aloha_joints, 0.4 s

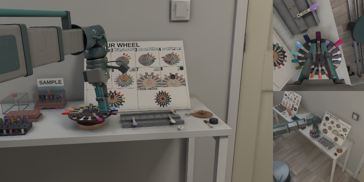R joints 24 92 97 90 -8 -91 86, 632 -288 69, -5 -13 -99, -94 34 0, 13. Torso joints 585. Base. Camera -156 -327 323, 96 -9 -25, -9 -100 -1
[0.411, 1.602, 0.097, 0.090, -0.137, -1.593, 1.505, 0.14, 0.585, 0.000, 0.000, 0.000]

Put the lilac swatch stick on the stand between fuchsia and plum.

[0.499, 1.616, 0.113, 0.107, -0.068, -1.647, 1.974, 0.14, 0.585, 0.000, 0.000, 0.000]
